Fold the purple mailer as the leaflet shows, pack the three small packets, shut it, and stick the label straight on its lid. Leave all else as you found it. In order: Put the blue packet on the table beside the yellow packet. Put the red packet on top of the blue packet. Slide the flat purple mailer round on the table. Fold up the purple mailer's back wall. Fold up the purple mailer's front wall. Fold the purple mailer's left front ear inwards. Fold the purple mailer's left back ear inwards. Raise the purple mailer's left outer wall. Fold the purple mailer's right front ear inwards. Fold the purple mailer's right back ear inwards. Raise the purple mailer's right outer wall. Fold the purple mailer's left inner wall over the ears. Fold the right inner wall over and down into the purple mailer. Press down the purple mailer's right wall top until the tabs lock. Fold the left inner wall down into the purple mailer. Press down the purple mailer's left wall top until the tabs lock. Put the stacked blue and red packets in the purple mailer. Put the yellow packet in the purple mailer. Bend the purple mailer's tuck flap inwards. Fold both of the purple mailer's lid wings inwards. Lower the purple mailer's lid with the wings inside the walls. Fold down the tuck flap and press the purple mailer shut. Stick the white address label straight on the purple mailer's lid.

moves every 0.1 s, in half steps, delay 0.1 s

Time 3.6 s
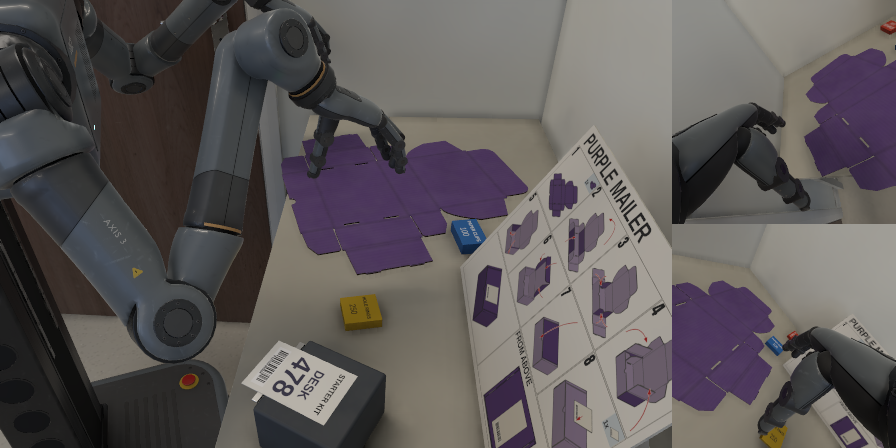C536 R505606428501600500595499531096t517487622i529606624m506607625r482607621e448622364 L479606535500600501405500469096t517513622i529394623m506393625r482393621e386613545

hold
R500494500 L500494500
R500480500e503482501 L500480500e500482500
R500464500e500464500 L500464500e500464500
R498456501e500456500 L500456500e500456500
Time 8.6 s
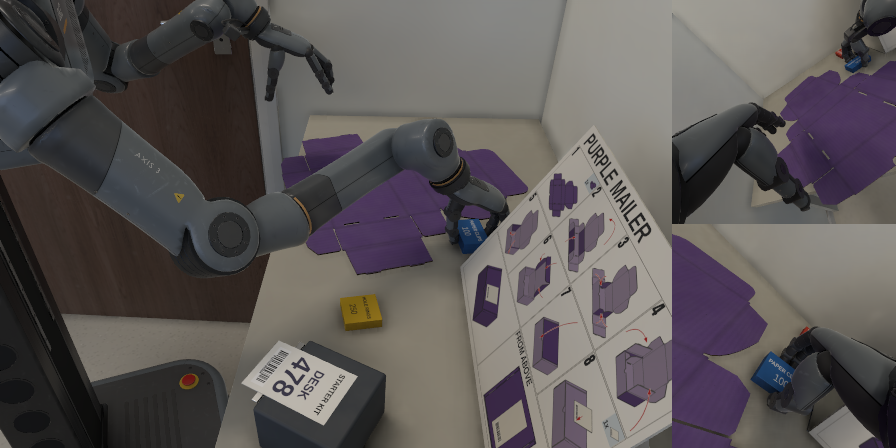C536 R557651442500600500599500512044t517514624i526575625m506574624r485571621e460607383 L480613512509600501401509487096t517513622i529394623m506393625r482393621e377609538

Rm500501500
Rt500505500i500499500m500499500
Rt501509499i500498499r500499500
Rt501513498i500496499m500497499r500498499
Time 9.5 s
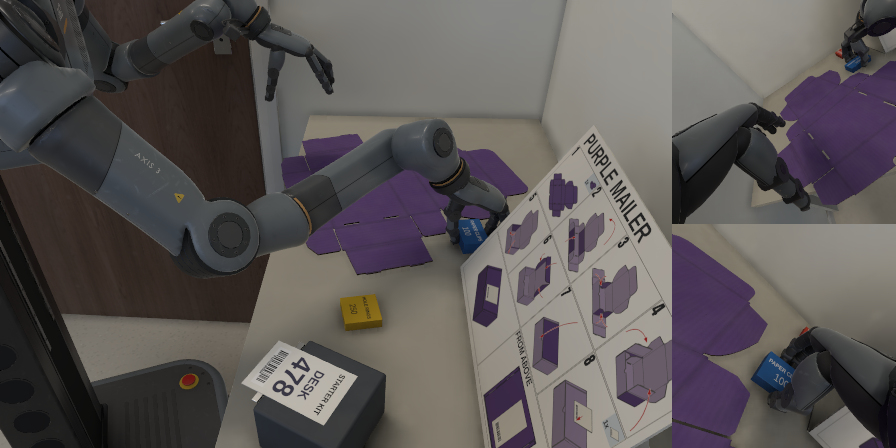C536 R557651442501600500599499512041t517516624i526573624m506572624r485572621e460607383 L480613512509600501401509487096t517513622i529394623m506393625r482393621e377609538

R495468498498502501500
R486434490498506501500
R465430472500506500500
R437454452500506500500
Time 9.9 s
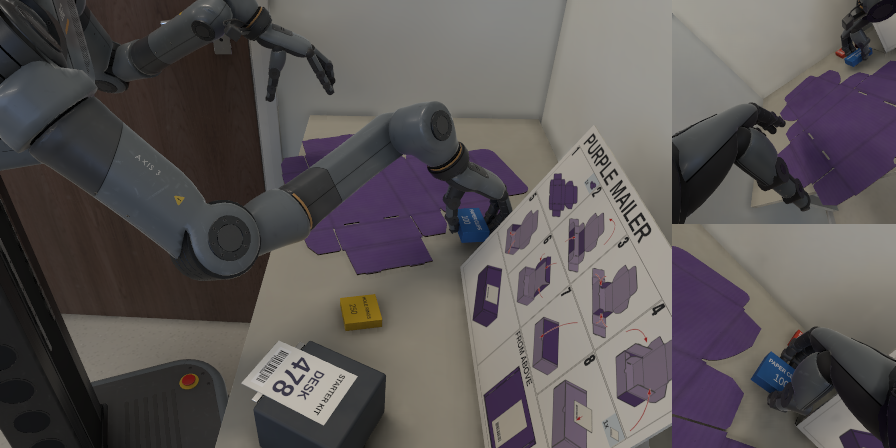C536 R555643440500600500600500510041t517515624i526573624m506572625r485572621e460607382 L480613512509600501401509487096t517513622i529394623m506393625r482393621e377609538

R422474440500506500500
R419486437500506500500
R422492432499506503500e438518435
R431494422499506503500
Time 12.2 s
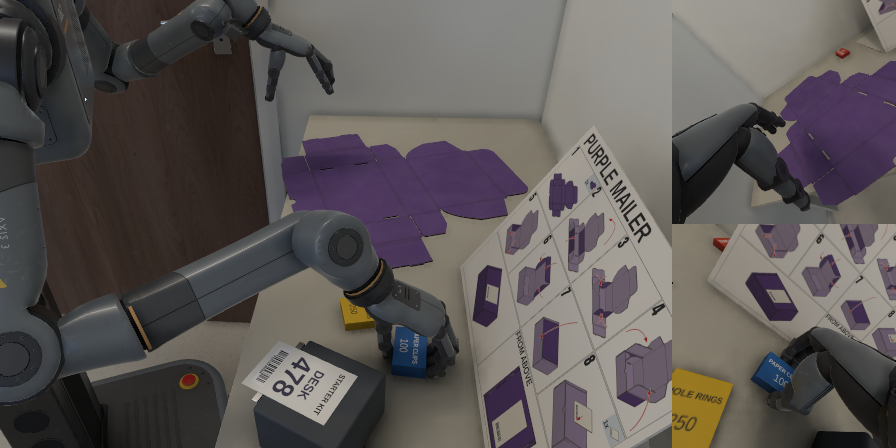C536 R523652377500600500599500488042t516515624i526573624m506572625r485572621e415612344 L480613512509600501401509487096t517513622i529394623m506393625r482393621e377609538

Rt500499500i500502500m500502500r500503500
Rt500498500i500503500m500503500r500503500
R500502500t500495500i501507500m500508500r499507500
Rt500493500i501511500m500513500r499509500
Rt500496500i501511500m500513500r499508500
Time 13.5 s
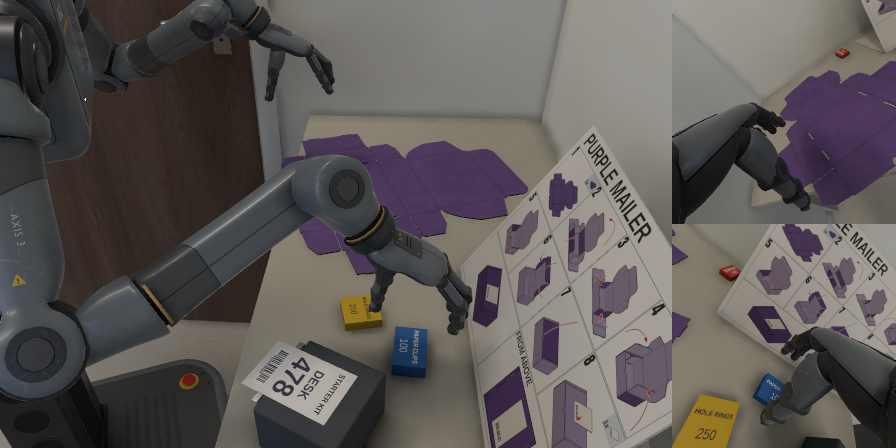C536 R524636387500600500599500488089t517494624i528599625m506601624r483598621e423612346 L480613512509600501401509487096t517513622i529394623m506393625r482393621e377609538

R512492610494496500500
R511494608494496500500
R513494607494494500500e562500559
R516494609496494499500e562494563
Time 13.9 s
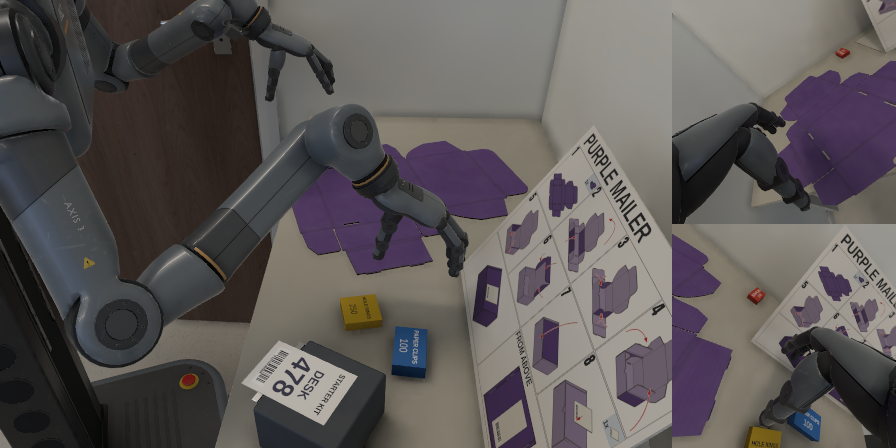C536 R527634411500600496599500490090t517493624i528600625m506600625r483600621e437614359 L480613512509600501401509487096t517513622i529394623m506393625r482393621e377609538

R525494605496496501500
R541494596494496502500
R567496572494494500500
R589498546496494499500
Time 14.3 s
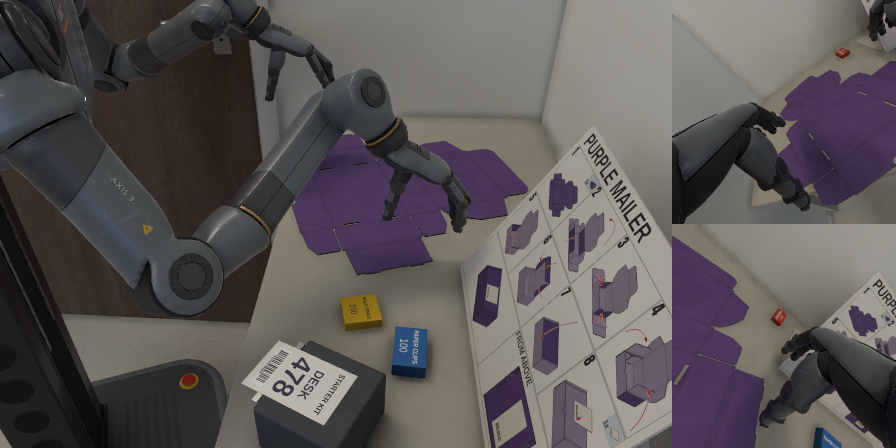C536 R533632434499600491600500493090t517493624i528600625m506600625r483600621e452612374 L480613512509600501401509487096t517513622i529394623m506393625r482393621e377609538

R604500526496494499500
R603500511496494499500
R565500503
R521500499
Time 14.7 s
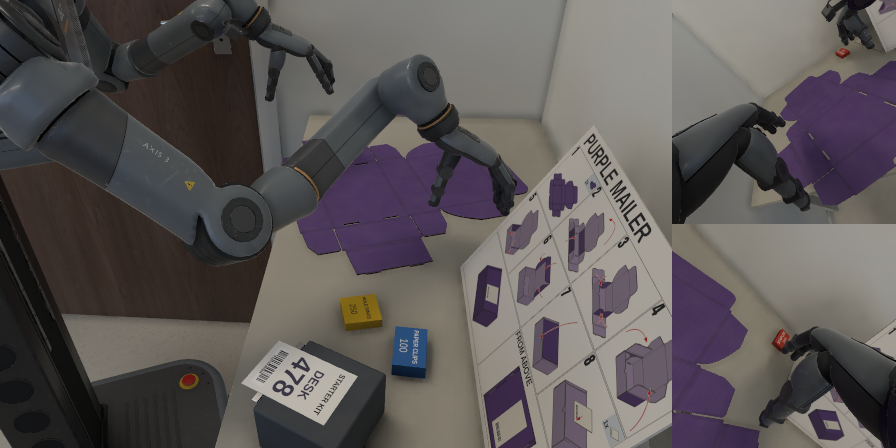C536 R554632441499599486600501498090t517493624i528600625m506600625r483600621e465602387 L480613512509600501401509487096t517513622i529394623m506393625r482393621e377609538

hold
hold
hold
hold
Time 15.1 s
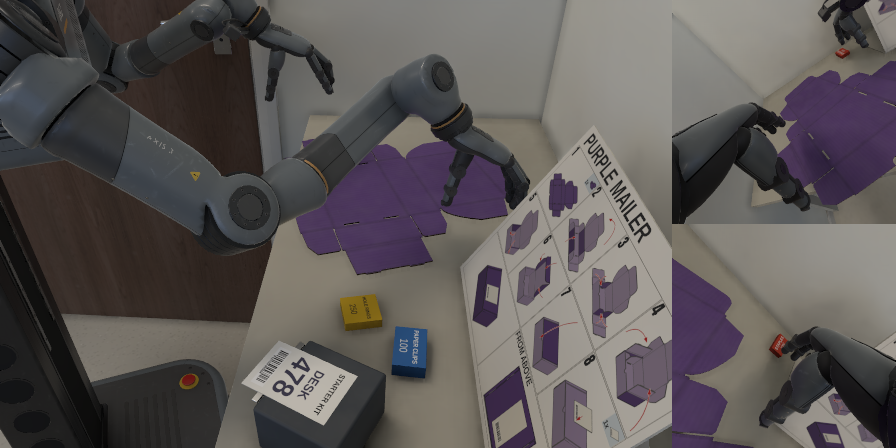C536 R557632441500599486600500498090t517493624i528600625m506600625r483600621e467601387 L480613512509600501401509487096t517513622i529394623m506393625r482393621e377609538

hold
R502500499
hold
hold
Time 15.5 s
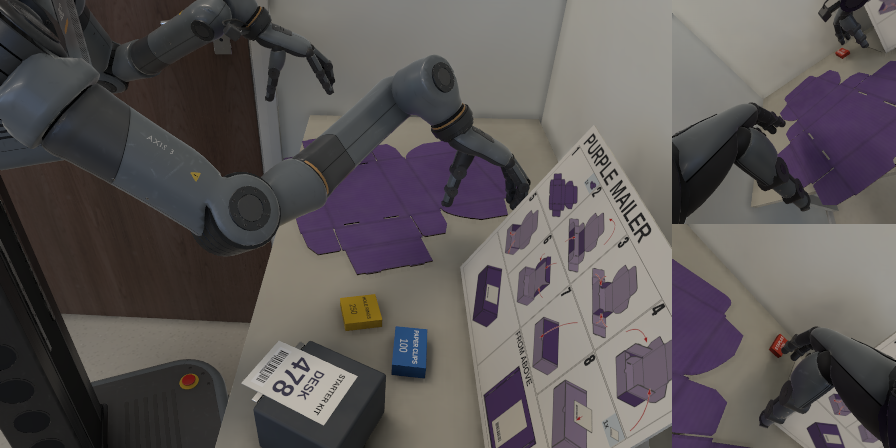C536 R557632441500599486600500498090t517493624i528600625m506600625r483600621e467601387 L480613512509600501401509487096t517513622i529394623m506393625r482393621e377609538

hold
B504500500
R498500501 B517500500
B532500500
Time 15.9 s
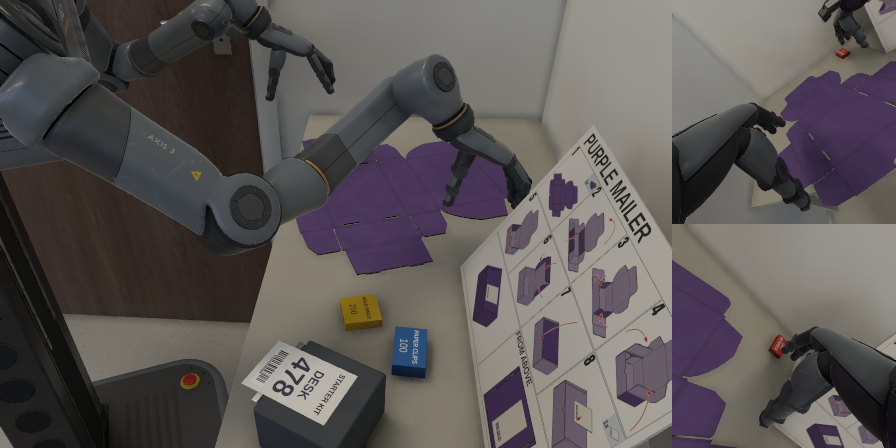C536 R558631441500599486600500498090t517493624i528600625m506600625r483600621e467601388 L481613512509600501401509487096t517513622i529394623m506393625r482393621e378609539

B543500500
B544500500
B536500500
B521500500
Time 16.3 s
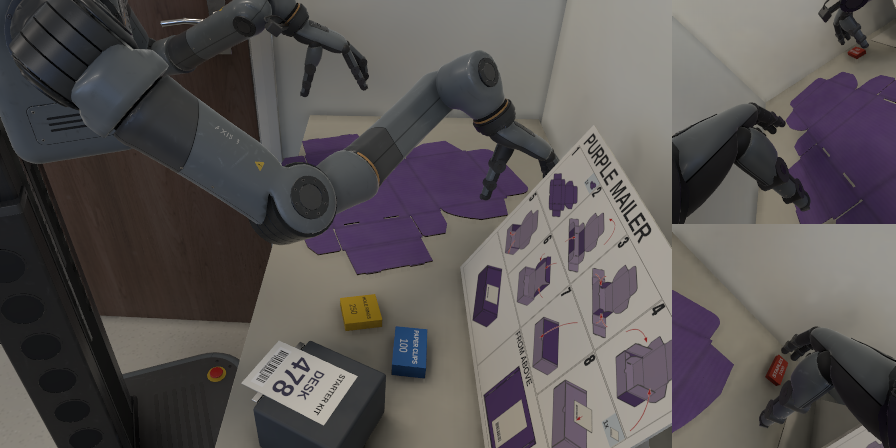C536 R577633447499599486600501498090t517493624i528600625m506600625r483600621e483601393 L499614518508600501401508487096t517513622i529394623m506393625r482393621e394609544

hold
hold
hold
hold
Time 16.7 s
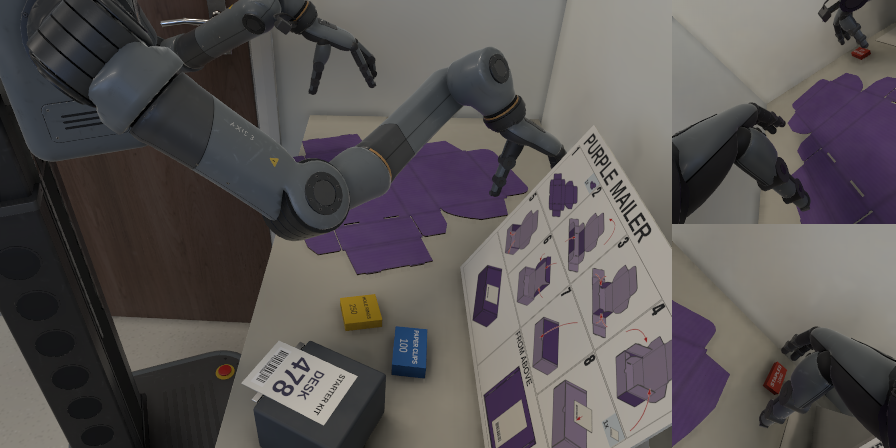C536 R578631447500599486600500498090t517493624i528600625m506600625r483600621e488601394 L501613519509600501401509487096t517513622i529394623m506393625r482393621e399609545

hold
hold
hold
hold
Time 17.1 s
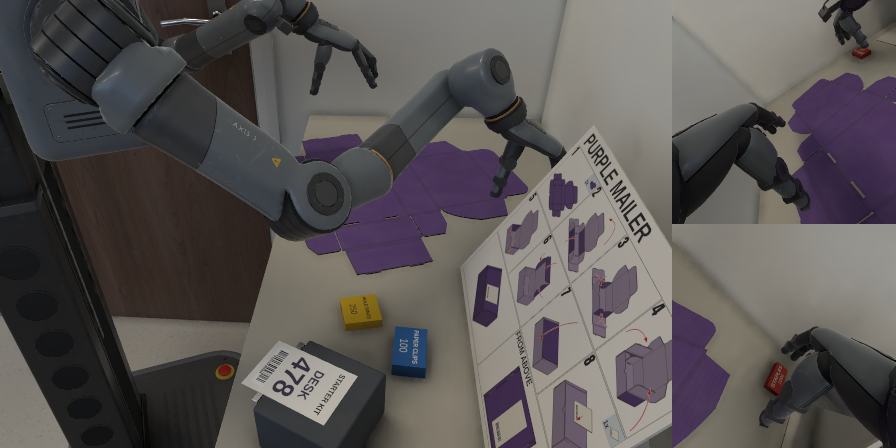C536 R579632448500599486600500498090t517493624i528600625m506600625r483600621e488601394 L502613519509600501401509487096t517513622i529394623m506393625r482393621e399609545

hold
hold
R519514483t500505500i500495500m500495500r500496500
R536528464
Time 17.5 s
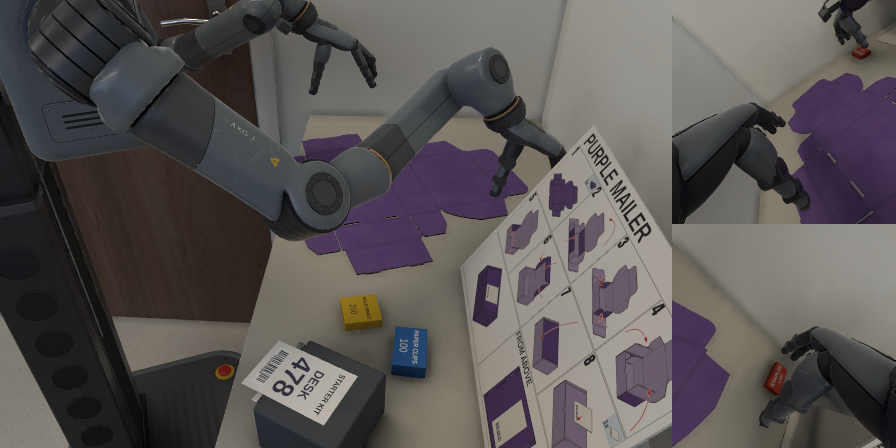C536 R579632447500599486600500499090t517493624i528600625m506600625r483600621e488601394 L501613519509600501401509487096t517513622i529394623m506393625r482393621e399609545

R541536459r500496500
R540540461t500503501i500498501m500499500r500498500
R529548473t499500500i500500501m500499500
R516554484i500500499r500499500
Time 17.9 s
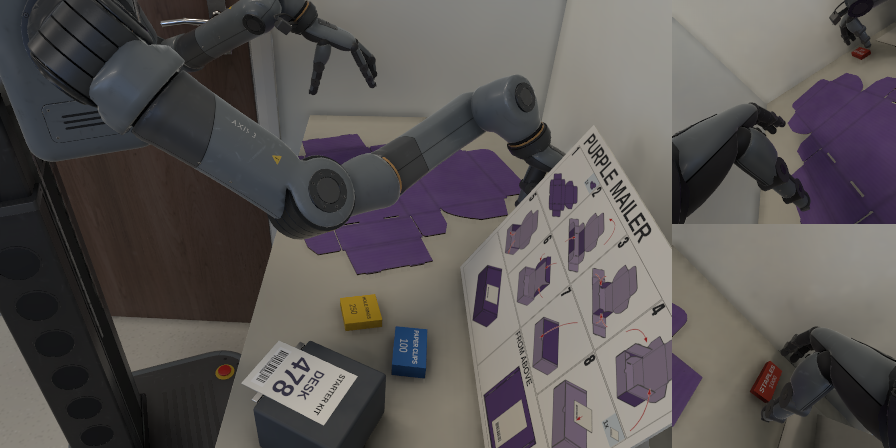C536 R588641439499599486600500498080t517499624i528595625m506596625r483596621e489599393 L501613519509600501401509487096t517513622i529394623m506393625r482393621e399609545

R504550494i500500499
R499540498
R500522500
R500508500
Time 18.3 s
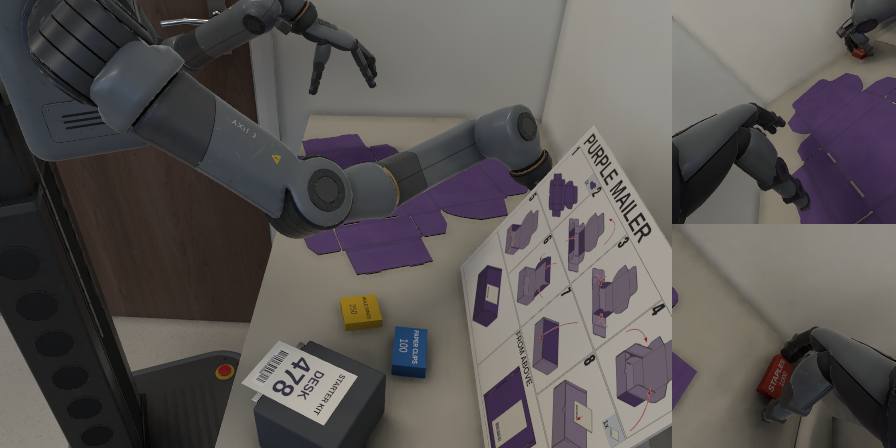C536 R589651437499599486600500498080t516498624i528594624m506595625r483595621e489600395 L501613519509600501401509487096t517513622i529394623m506393625r482393621e399609545

hold
R498500501t500501500i500496501m500498500r500498500
Rt500503500i499493501m500495500r500495500
Rt500503500i499494500
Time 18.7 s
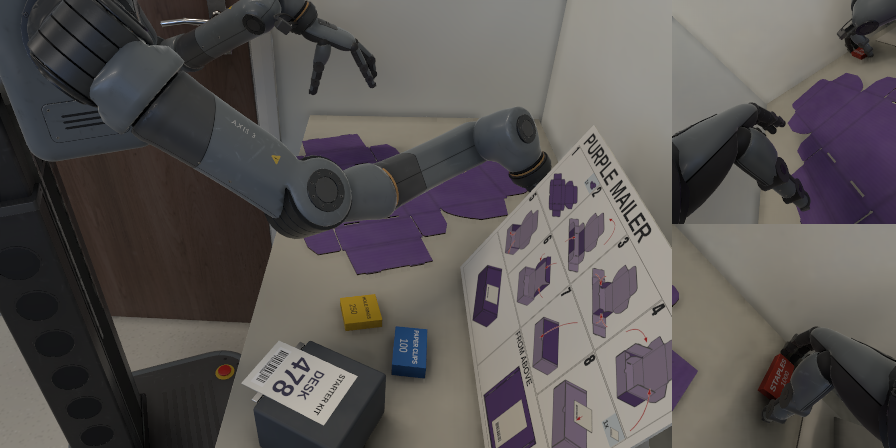C536 R589651438500599486600500499078t517499624i528593625m506594625r483594621e488600395 L501613519509600501401509487096t517513622i529394623m506393625r482393621e399609545

Rt500503500m500495500r500495500
Rt500503500i500496500m500495500r500495500
Rt500503500i499494500m500495500r500495500
Rt500503500m500495500r500495500
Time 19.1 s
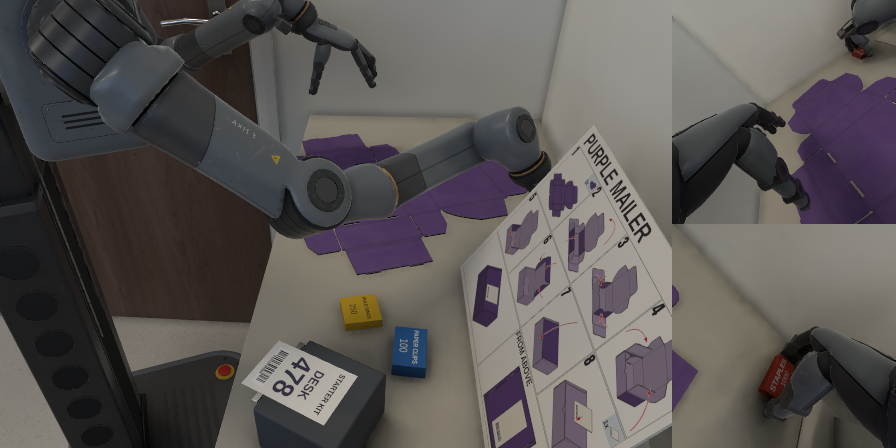C536 R589651438500599486600500499069t517503624i527588625m506587625r484588621e488601395 L501613519509600501401509487096t517513622i529394623m506393625r482393621e399609545

Rt500503500i500495500m500495500r500495500
Rt500503500i499495500m500495500r500495500
Rt500500499i500495500m500495500r500495500
Rt500498500i500495500m500500499r500495500
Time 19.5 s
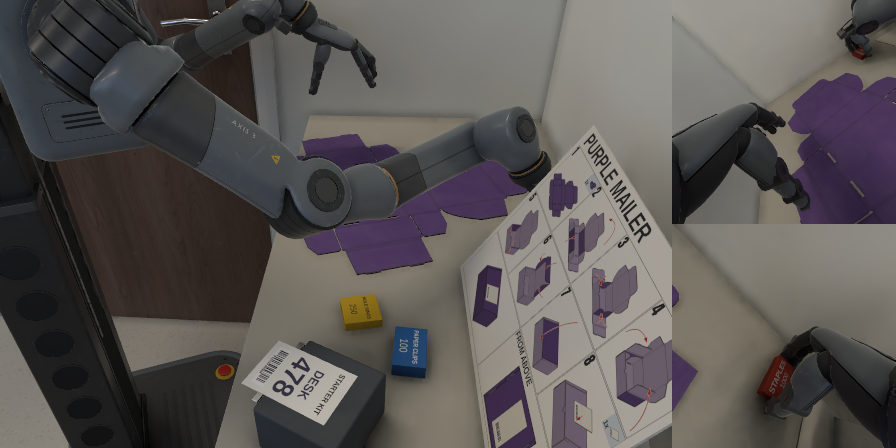C536 R589651438500599486600500499062t517505624i527583625m506583625r484582621e488600395 L501613519509600501401509487096t517513622i529394623m506393625r482393621e399609545

Rt500503500i500499500m500500499
Rt500509501i500498500m500499500
Rt501513500i500496500m500497500
hold
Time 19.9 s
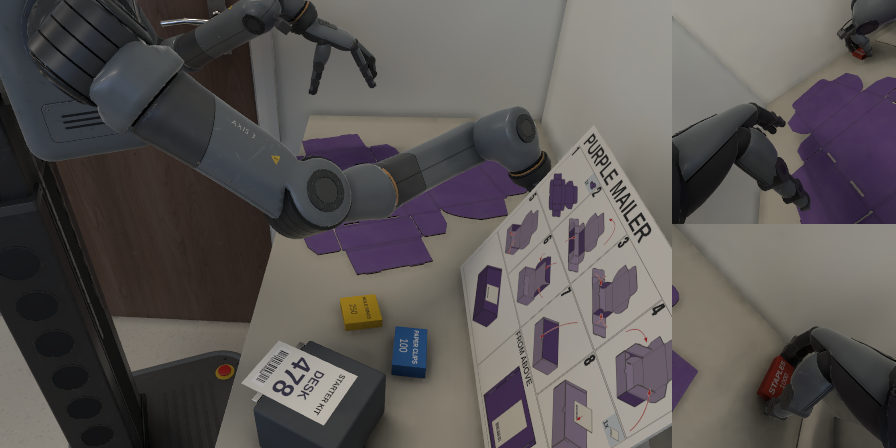C536 R589651438500599486600500499061t517505624i527582625m506583625r485578621e488601395 L501613519509600501401509487096t517513622i529394623m506393625r482393621e399609545

Ri500494500m500495500r500499500
Rm500495499r500498500
hold
hold
R498478501
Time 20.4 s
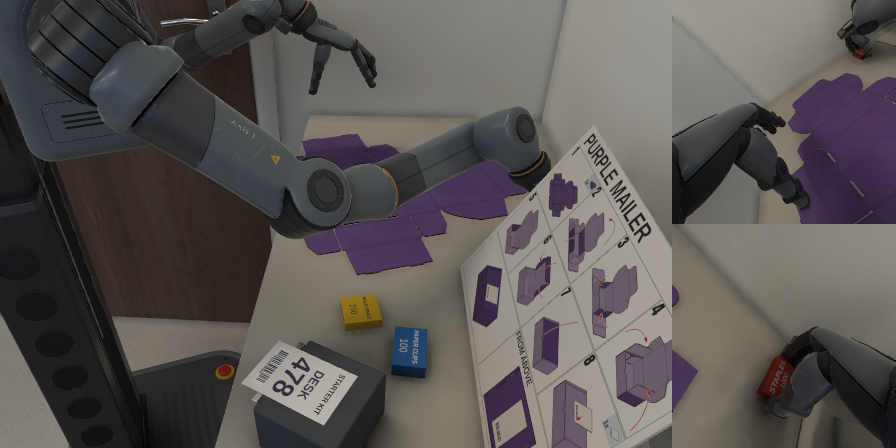C536 R589651438500599486600500499059t517506624i527582625m506582625r485576621e488601395 L501613519509600501401509487096t517513622i529394623m506393625r482393621e399609545

R492454501
R482444502
R469452502
R458464502
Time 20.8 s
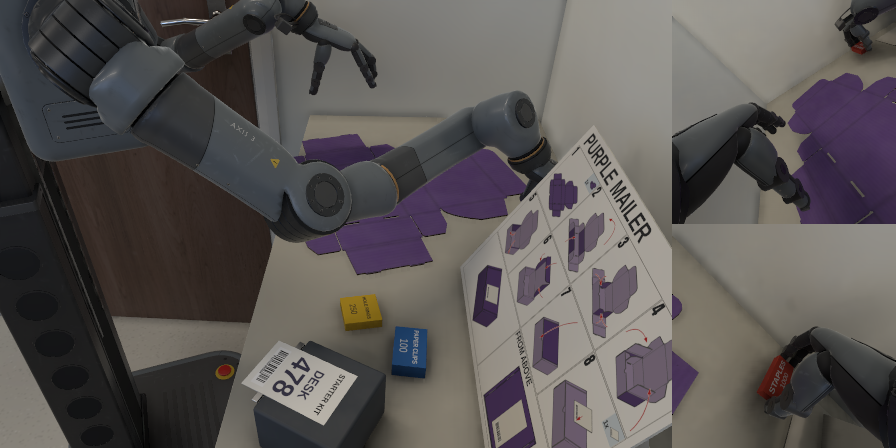C536 R587643438500599486600500499059t517506624i527582625m506582624r485576621e488601392 L501613519509600501401509487096t517513622i529394623m506393625r482393621e399609545

R448478503e480516473
R444486504
R442490505
R442494505
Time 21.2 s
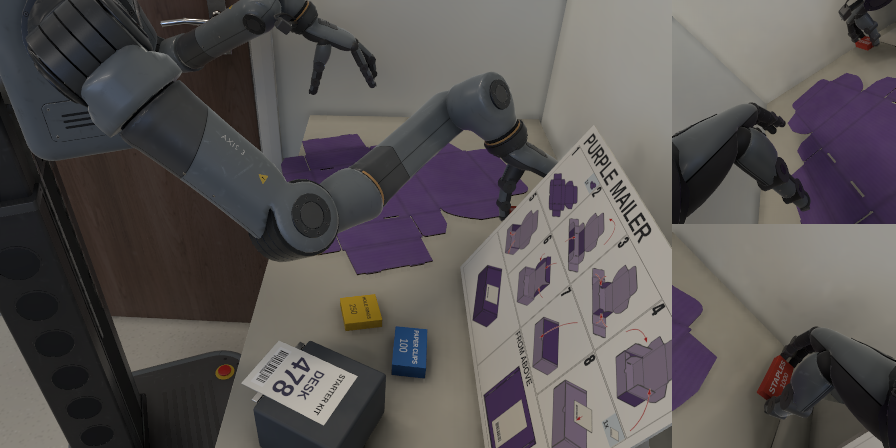C536 R576637439500599487600500498059t517506624i527582625m506582624r485576621e483605387 L501613519509600501401509487096t517513622i529394623m506393625r482393621e399609545

R442494505
R442494505
R442494505
R442494503
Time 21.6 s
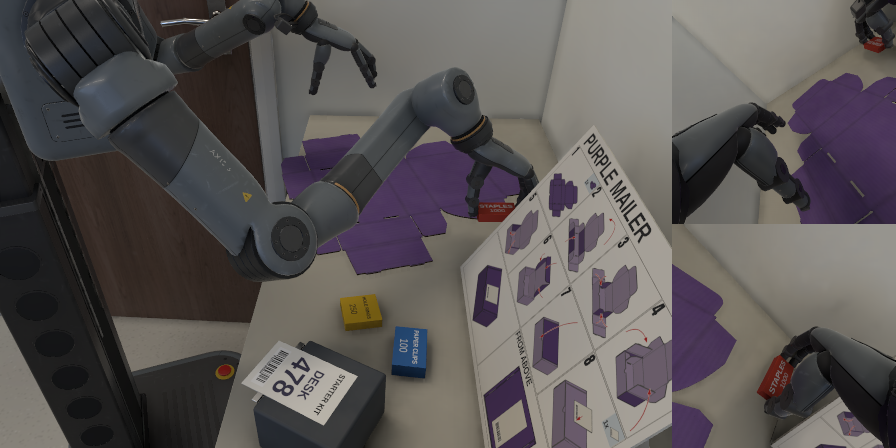C536 R563636440500599487600500498059t517506624i527582625m506582624r485576621e477610383 L501613519509600501401509487096t517513622i529394623m506393625r482393621e399609545

R442494503498498501500
R444494502498494501500
R443496500499486503500
R443494494501476502500e471506457
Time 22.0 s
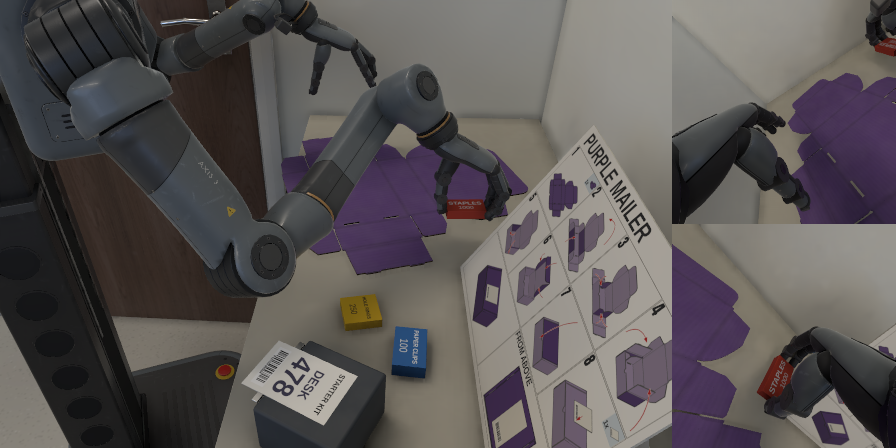C536 R551635440501599486600499500059t517506624i527582625m506582624r485576621e470613380 L501613519509600501401509487096t517513622i529394623m506393625r482393621e399609545

R446494485501468502500
R452496470500464500500
R461498459500464500500
R471498451501464502500
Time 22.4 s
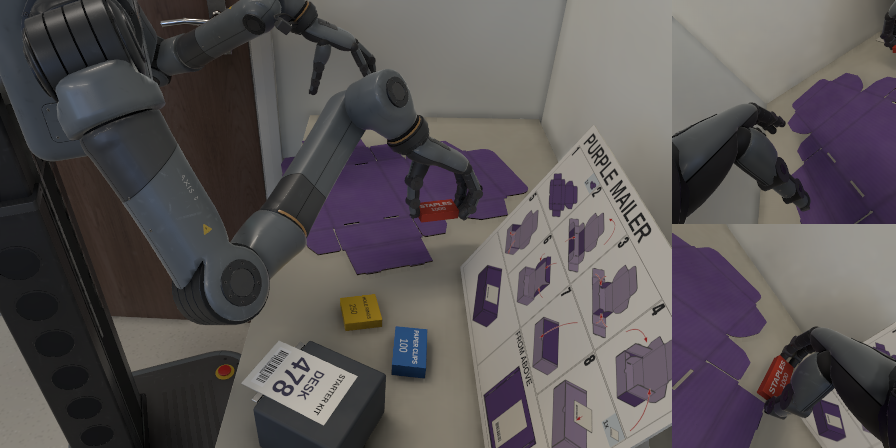C536 R539634437504599486597500523059t517506624i527582625m506582624r485576621e462614368 L501613519509600501401509487096t517513622i529394623m506393625r482393621e399609545

R480500448501464502500
R486500446501464502500
R487500443501464502500
R487498443500464500500
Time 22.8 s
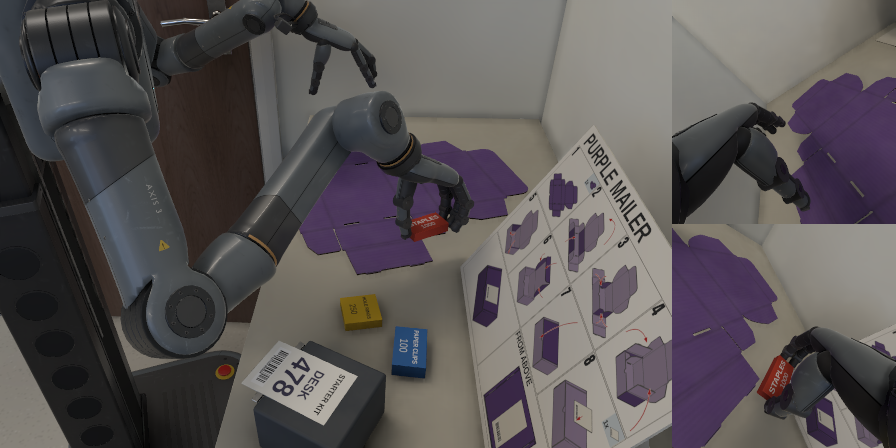C536 R534634425507599488587500549059t517506624i527582625m506582624r485576621e453609353 L501613519509600501401509487096t517513622i529394623m506393625r482393621e399609545

R487498443500464500500
R487500443500464500500
R488500445500464500500
R488500445499464503500
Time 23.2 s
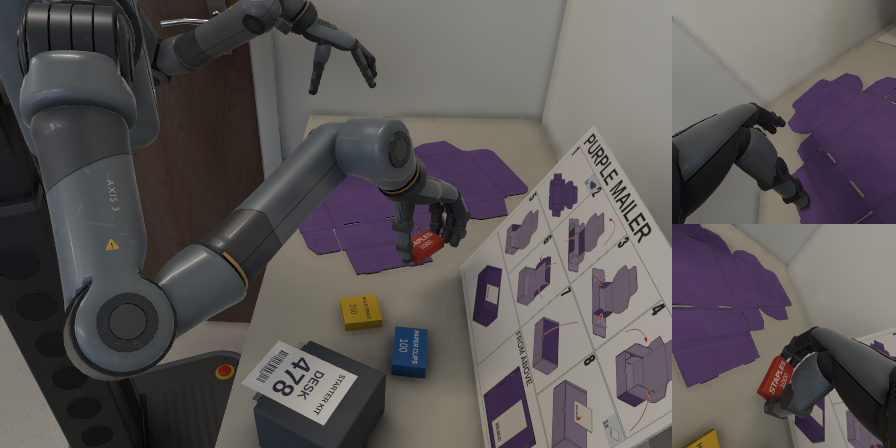C536 R531633413510599490570500571059t517506624i527582625m506582624r485576621e445599339 L501613519509600501401509487096t517513622i529394623m506393625r482393621e399609545

R487500443499464503500
R487500443501464502500
R487500443501464502500
R487500443500464500500
